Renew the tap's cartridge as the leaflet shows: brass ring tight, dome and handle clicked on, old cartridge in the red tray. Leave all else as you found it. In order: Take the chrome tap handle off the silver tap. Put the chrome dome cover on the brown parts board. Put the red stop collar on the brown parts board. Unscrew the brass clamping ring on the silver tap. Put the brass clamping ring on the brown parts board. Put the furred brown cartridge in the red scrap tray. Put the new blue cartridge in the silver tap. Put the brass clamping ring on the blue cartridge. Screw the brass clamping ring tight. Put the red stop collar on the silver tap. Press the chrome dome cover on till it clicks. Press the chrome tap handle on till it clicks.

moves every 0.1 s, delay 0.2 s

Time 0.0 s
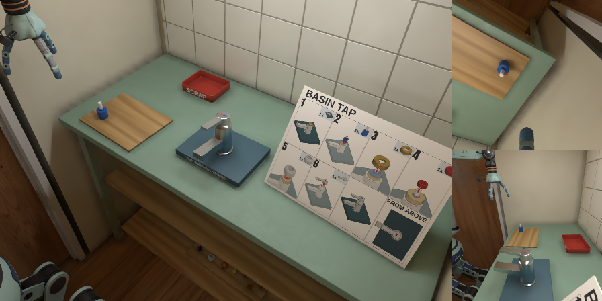C544 R372632474499600500421500562142t500418647i571541647m429541647e350572390

hold
B504499500
B515496500
B529492500
B542488500
B552486499
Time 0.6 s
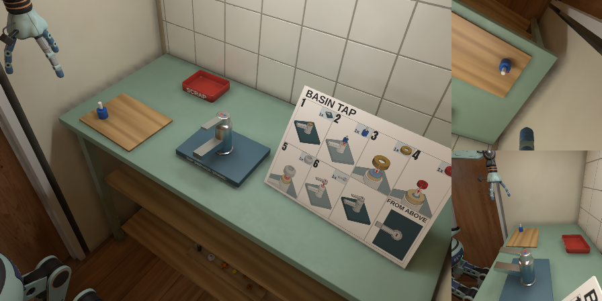C544 R377632477500600500421500562142t500418647i571541647m429541647e355572394

B556485499
B556485500
B550486500
B542488500
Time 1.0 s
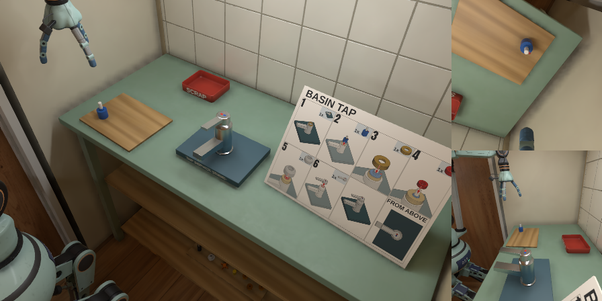C544 R397632492499600500421500562142t500418647i571541647m429541647e374572408

B529492500
B515496500
hold
hold
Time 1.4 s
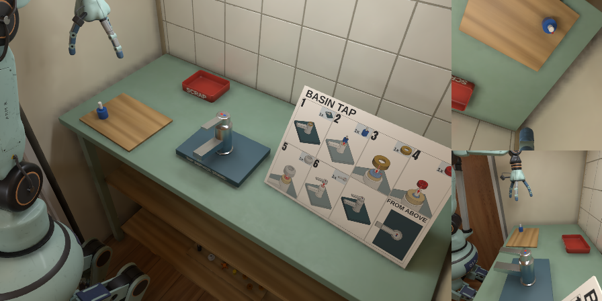C544 R410632501499600499421500562142t500418647i571541647m429541647e386572417

hold
hold
hold
hold
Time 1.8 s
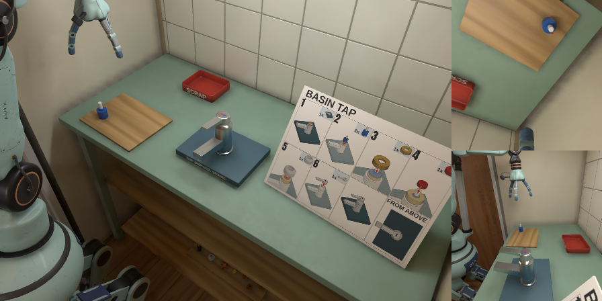C544 R409632500499600500421500562142t500418647i571541647m429541647e385572416

R501500499t500501500i499500500m501500500
R509501496500501500500t500512500i490494500m510494500
R519501492500503500500
R527501488500504500500t500511500i491495500m509495500
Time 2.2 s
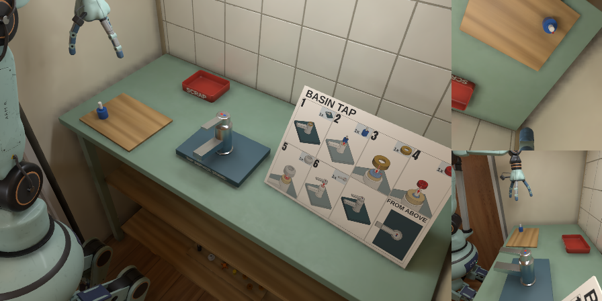C544 R410632499499600500422500562142t500421647i568540647m432540647e386572416

R531502486500505500500t500507499i491495499m509495499
R532503485500505499500t500506500i491495500m509495500
R532503485500505499500t500505500i491495500m509495500
R532502486499506500500t500506500i490494500m510494500
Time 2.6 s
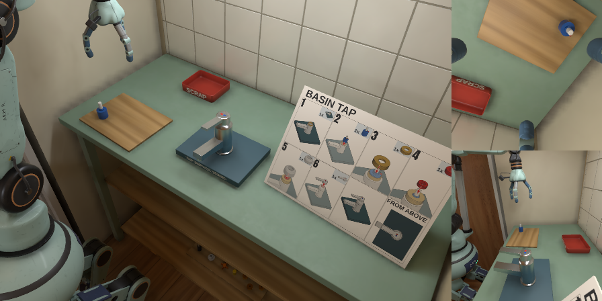C544 R423633494499600500426499567113t500434647i555532647m445532647e386572415

R533503486499506500500t500507500i490494500m510494500
R533504486500505499500t500508500i490494500m510494500
R532503485500505499500t500508500i490494500m510494500
R532503485500505499500t500508500i490494500m510494500
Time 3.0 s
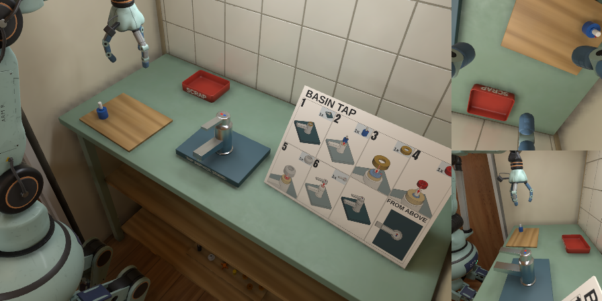C544 R437634487499600500432499573091t500442647i544526647m456526647e388572415

R532503486500505499500t500508500i491495500m509495500
R532504486499505499500t500508500i495497500m505497500
R532504485499505499500t500511500i497498500m503498500
R532504485500505499500t500501500i498499500m502499500
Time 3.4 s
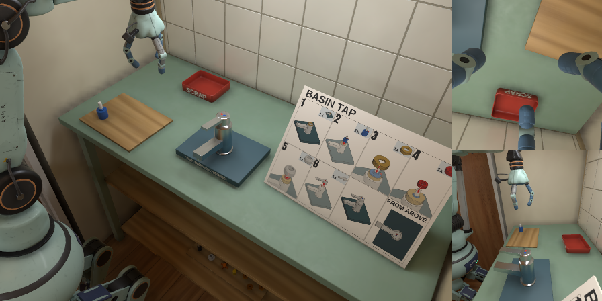C544 R451636480499600500438499578069t500452647i534520647m466520647e392574417

R532505485500505499500t500508498i487492496m513492496
R532506486500505500500t500505500i499500500m501500500
R532506486500505500500t500511498i489494497m511494497
R533506486500505499500t500502501i506503502m494503502
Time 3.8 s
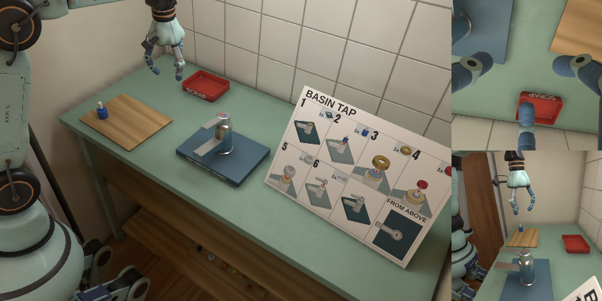C544 R465638474499600500444499583052t500460646i527515645m473515645e398576419

R532506486499506499500i505503501m495503501
R531507486499506499500t500498501
R531508486500505499500
R531510486500505499500
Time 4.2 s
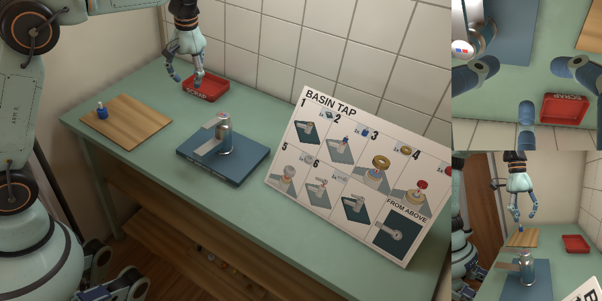C544 R479641467499600500451500587057t500463647i531518647m469518647e406579421

R531511486500505500500
R531514486500505500500
R528516488500505499500
R520517491500504499500
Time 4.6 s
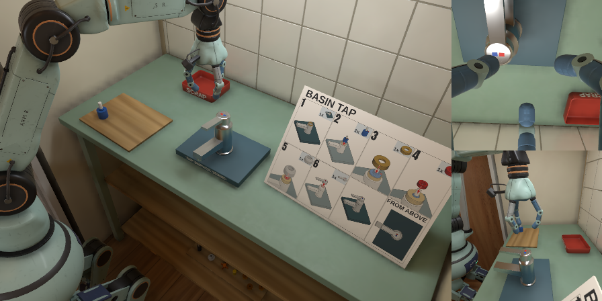C544 R493646461499600500458500591059t500463647i533519647m467519647e415584422

R512517494500503499500
R506511497500502499500
hold
hold
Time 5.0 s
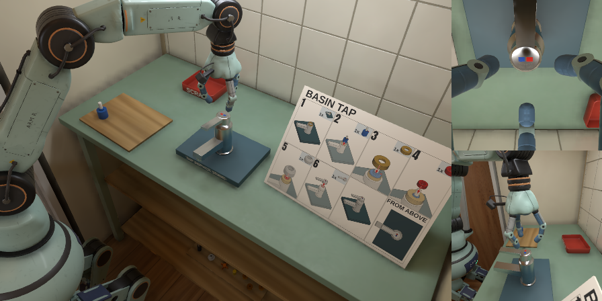C544 R499652458500600500462500593059t500463647i533519647m467519647e420587422

hold
R499510500
R498521500500499500500
R498528500
R499527500
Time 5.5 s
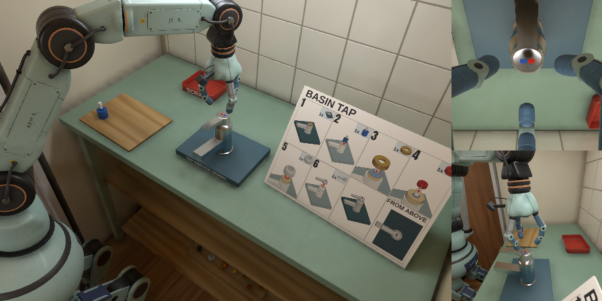C544 R499655458500600500462500593059t500463647i533519647m467519647e419587422

R500519500
R500510500
hold
hold
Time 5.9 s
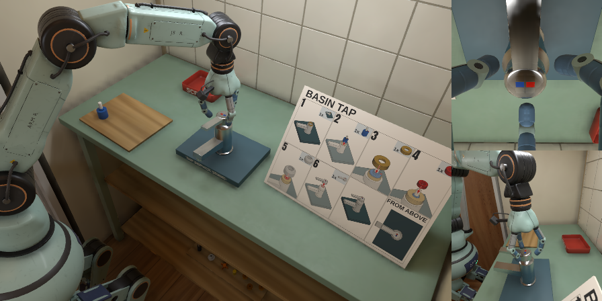C544 R498665458500600500462500592059t500463647i533519647m467519647e420587423

Rt500505500i496497500m504497500
hold
Rt500505500i496497500m504497500
Rt500505500i495498500m505498500
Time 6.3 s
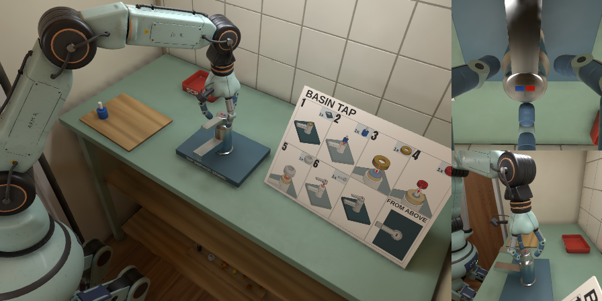C544 R498665458500600500462500592053t500466647i530517647m470517647e420587423

Rt500505500i495498500m505498500
Rt500505500i495498500m505498500
Rt500505500i496497500m504497500
Rt500499500i496497500m504497500
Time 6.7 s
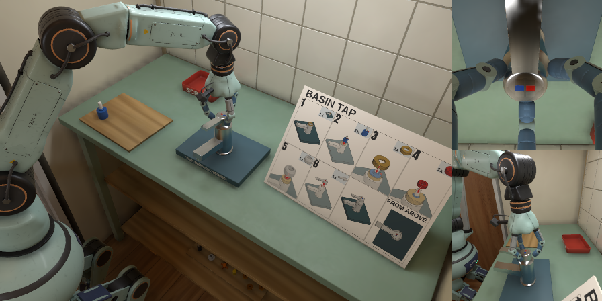C544 R498665458500600500462500592042t500471647i525515647m475515647e420587423

Rt500499500i496497500m504497500
Rt500508497i492496497m508496497
Rt500522491i478488488m522487488
Rt500533484i466481476m534481476
R500498500t500534481i463479471m537478471
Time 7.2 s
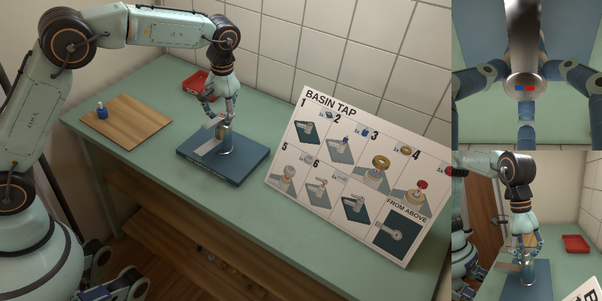C544 R498665458500600500462500592036t500472647i522513647m478513647e420587423

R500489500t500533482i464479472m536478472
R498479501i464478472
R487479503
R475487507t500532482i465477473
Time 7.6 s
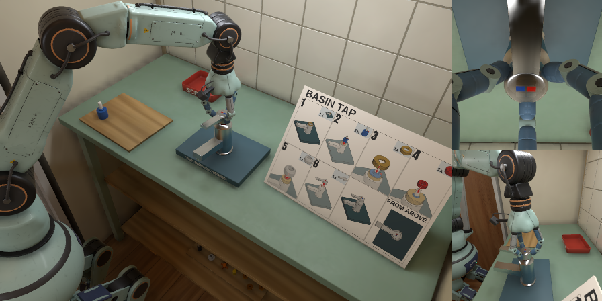C544 R498661458500600500462500592034t500474646i520513646m480514646e419587422

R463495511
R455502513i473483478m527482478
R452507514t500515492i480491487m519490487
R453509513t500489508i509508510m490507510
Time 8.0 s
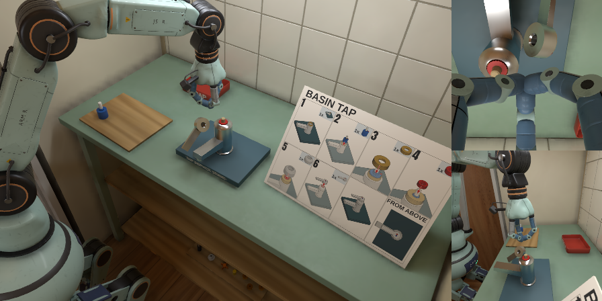C544 R484658463501600500462500592000t500492638i505501637m495502636e408580421

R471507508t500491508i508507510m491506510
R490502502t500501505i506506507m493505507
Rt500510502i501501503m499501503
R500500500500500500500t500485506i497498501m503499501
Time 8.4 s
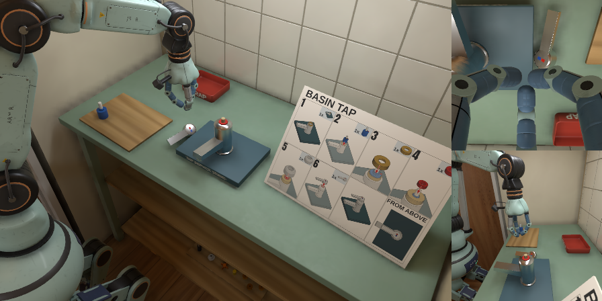C544 R471661466501600500462500592013t500485646i512507646m488507646e400576419

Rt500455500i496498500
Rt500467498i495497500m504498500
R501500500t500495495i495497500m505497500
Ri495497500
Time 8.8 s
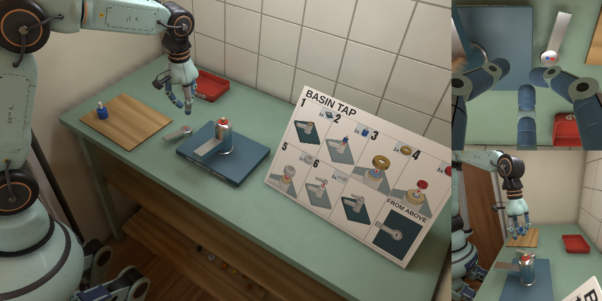C544 R470661466501600500462500592027t500456649i509505647m491506647e400576419

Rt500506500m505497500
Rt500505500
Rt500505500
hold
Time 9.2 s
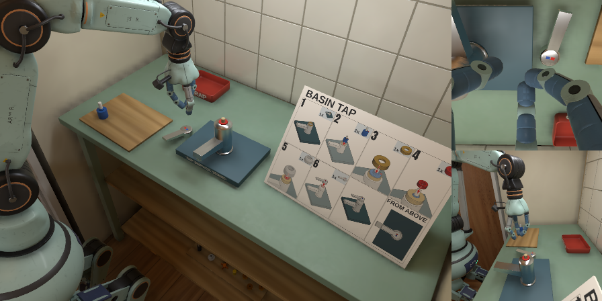C544 R471661466501600500462500592017t500465647i506503648m493503648e400576419

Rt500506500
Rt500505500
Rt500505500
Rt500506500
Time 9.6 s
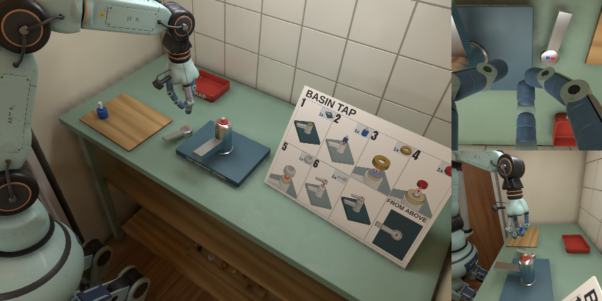C544 R471661466501600500462500592011t500473647i507502648m494503648e400576419

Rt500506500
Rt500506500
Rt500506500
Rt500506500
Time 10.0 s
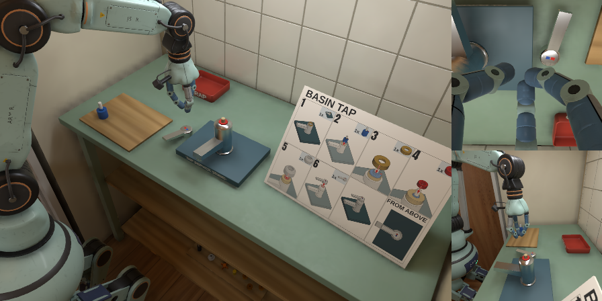C544 R471661466501600500462500592007t500480647i507502648m494503648e400576419

Rt500506500
R504497499t500494500i513509499m487509499
R511492497t500480500i523515499m476515499
R523490494t500472500i529518499m470518499
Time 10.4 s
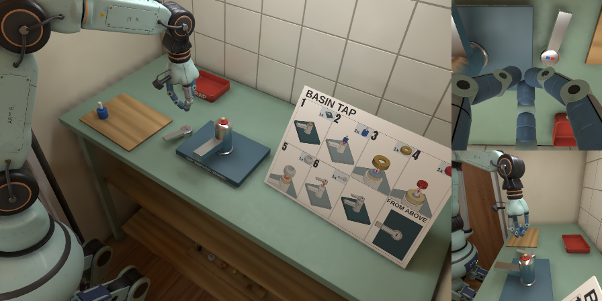C544 R471660466501600500462500592005t500485647i508503648m493504648e401577419

R537492490
R545496487
R547501486
R540506488500500500500
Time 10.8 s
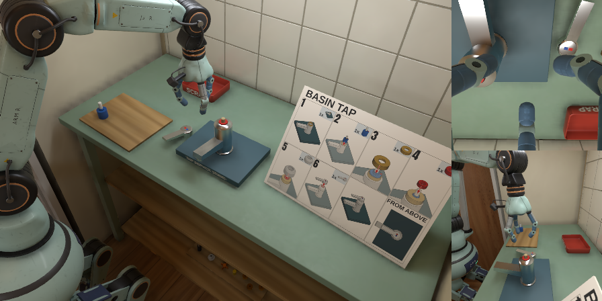C544 R486657462500600500462500592066t500458647i535520647m465521647e410581421

R527510492
R514509496
R505504499
hold
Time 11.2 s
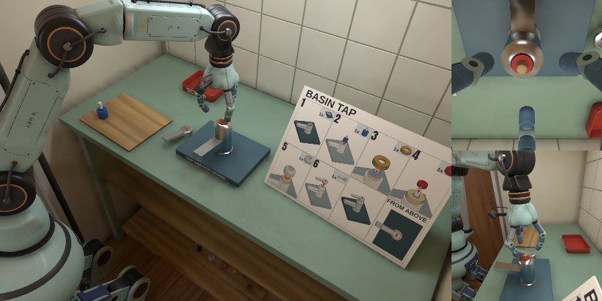C544 R498660458500600500462500592069t500457647i537521647m463522647e420587422

hold
R500511500
R500522500
R500528500
R500528500
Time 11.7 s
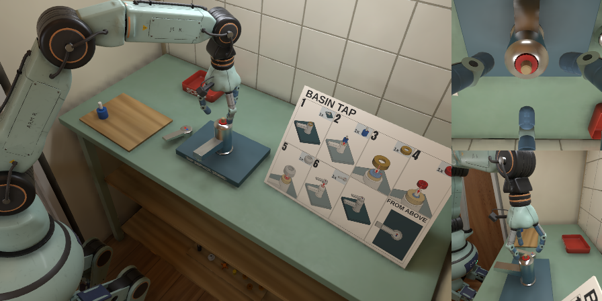C544 R499664458500600500462500592069t500457647i537521647m463522647e420587423

R500519500
R500509500
R499503500
hold
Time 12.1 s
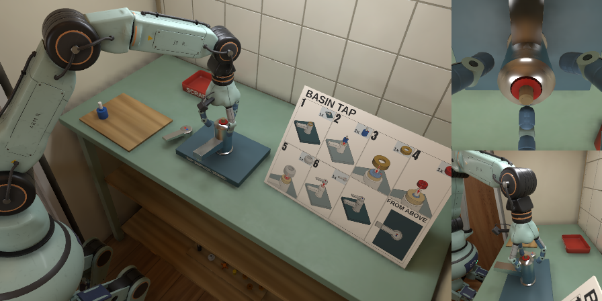C544 R499673458500600500462500592069t500457647i537521647m463522647e422589423

R500500500
Rt500505500i495497500m504497500
hold
Rt500506500m505497500
